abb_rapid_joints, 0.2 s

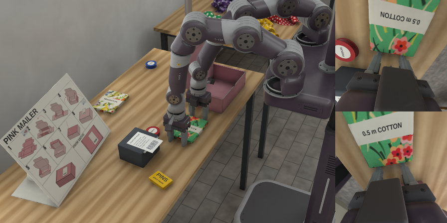R joints -43 64 20 66 0 31 -46, 408 133 13, 0 0 -100, 100 -3 0, 51. L joints 19 58 14 99 0 9 -111, 414 312 12, 0 0 -100, -100 3 0, 50. Torso joints 776. Base. Camera -195 1378 1076, 42 -68 -60, -87 -49 -5
T_ROB_R: MoveAbsJ [-42.7,63.7,20.0,65.6,0.3,30.8,-45.6], vmax, fine, tool0;
T_ROB_R: g_MoveTo 51.4;
T_ROB_L: MoveAbsJ [19.1,57.9,14.3,99.0,-0.1,8.6,-110.9], vmax, fine, tool0;
T_ROB_L: g_MoveTo 50.0;
Set_torso [775.9];
Set_base [0.0,0.0,0.0];

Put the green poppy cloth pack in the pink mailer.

T_ROB_R: MoveAbsJ [-43.3,64.6,19.3,64.4,0.3,31.7,-45.1], vmax, fine, tool0;
T_ROB_L: MoveAbsJ [18.2,57.7,14.5,99.4,0.2,8.2,-110.3], vmax, fine, tool0;
Set_base [0.0,0.1,0.0];
